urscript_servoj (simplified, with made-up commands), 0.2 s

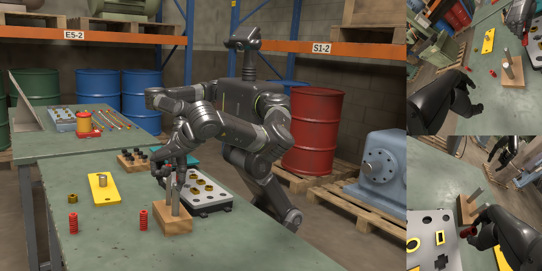R joints 87 3 -89 96 -121 65 -131, 404 174 139, 0 -1 -100, 64 77 -1, 10, tips 15 28 124, 15 62 125, 6 44 63, -10 42 57, -22 41 51. L joints 77 49 -42 51 91 -95 -61, 557 426 217, 0 0 -100, -49 87 0, 26, tips 15 -18 125, 15 -75 125, 7 -43 74, -10 -40 66, -22 -39 59. Torso joints 334. Base. Camera 903 1186 589, -49 -83 -27, -87 49 5
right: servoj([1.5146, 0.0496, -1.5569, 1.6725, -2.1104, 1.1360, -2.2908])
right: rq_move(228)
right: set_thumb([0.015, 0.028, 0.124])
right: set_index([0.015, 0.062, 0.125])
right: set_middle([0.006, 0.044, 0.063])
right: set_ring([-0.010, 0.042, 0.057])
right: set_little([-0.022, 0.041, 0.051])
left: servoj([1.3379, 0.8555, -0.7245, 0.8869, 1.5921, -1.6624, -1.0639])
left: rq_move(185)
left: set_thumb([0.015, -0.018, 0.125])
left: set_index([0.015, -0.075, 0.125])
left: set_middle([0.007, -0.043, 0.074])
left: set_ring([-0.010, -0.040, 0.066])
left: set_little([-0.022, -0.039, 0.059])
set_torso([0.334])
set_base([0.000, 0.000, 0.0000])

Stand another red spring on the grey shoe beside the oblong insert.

right: servoj([1.5045, -0.0834, -1.5683, 1.5723, -2.0796, 1.0800, -2.3866])
right: rq_move(255)
right: set_thumb([0.016, 0.043, 0.120])
right: set_index([0.017, 0.050, 0.121])
right: set_middle([0.006, 0.045, 0.063])
right: set_ring([-0.010, 0.042, 0.056])
right: set_little([-0.021, 0.041, 0.052])
left: servoj([1.3377, 0.8555, -0.7243, 0.8882, 1.5923, -1.6622, -1.0630])
left: rq_move(186)
left: set_thumb([0.015, -0.017, 0.125])
left: set_ring([-0.010, -0.040, 0.065])
left: set_little([-0.021, -0.039, 0.059])
set_base([0.000, 0.000, -0.0001])
